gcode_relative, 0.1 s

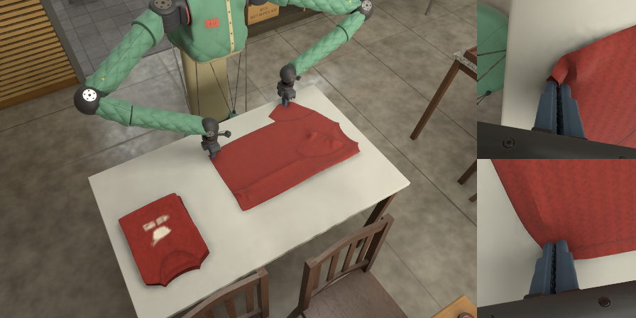R 568 -264 14, 0 0 -100, 100 3 0, 2. L 431 234 15, 0 0 -100, 100 2 0, 3. Base. Camera 1572 -616 1430, -53 26 -81, 46 89 -1

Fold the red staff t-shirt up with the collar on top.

T1 G91 G1 X1.0 Y0.3 Z1.9 A0.0 B0.3 C0.0 S0.0
T2 G91 G1 X2.0 Y0.3 Z4.4 A0.1 B0.5 C0.0 S0.0
